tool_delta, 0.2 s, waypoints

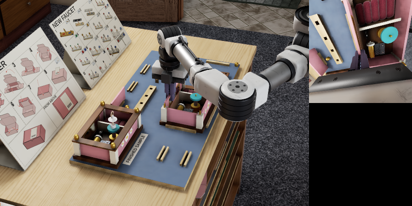R 30 974 1432, 0 100 0, 94 0 -35, 4. Base. Camera 1060, -1 57 82, 100 2 0

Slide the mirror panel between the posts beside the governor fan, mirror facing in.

R500500510500500500496 B501500500
